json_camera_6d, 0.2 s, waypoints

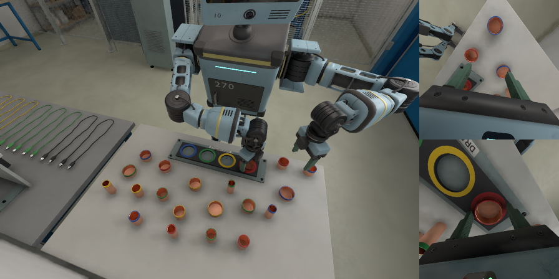R 171 106 828, 1 65 76, 73 -52 44, 72. L 347 70 709, -1 66 75, 20 74 -64, 76. Base. Camera 727, 0 -66 -75
{"right": {"position": [0.171, 0.106, 0.828], "rotation": [-0.684, -0.550, 0.479, 0.729, -0.522, 0.443], "gripper": 0.072}, "left": {"position": [0.347, 0.070, 0.709], "rotation": [0.979, -0.146, 0.142, 0.204, 0.737, -0.644], "gripper": 0.076}, "base": [0.000, 0.000, 0.000]}

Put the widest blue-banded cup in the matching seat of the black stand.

{"right": {"position": [0.167, 0.095, 0.817], "rotation": [-0.684, -0.550, 0.479, 0.730, -0.521, 0.442], "gripper": 0.072}, "left": {"position": [0.332, 0.110, 0.709], "rotation": [0.979, -0.147, 0.142, 0.204, 0.737, -0.644], "gripper": 0.076}, "base": [0.000, 0.000, 0.000]}
